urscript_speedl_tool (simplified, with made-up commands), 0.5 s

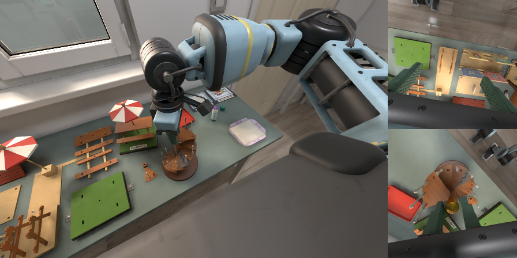R -55 325 237, 0 100 0, -9 0 -100, 30. L -441 230 -56, 0 100 0, -90 0 -43, 110. Base. Head -26 51. Camera 521, 0 78 62, 100 0 0

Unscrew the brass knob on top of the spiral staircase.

right: speedl(in_tool([-0.002, 0.000, -0.002, 0.00, 0.00, 1.91]), a=5)
right: rq_move(185)
left: speedl(in_tool([0.000, 0.000, 0.000, 0.00, 0.00, 0.00]), a=5)
left: rq_move(0)
set_base([0.000, 0.000, 0.000])
set_head([0.00, 0.00])
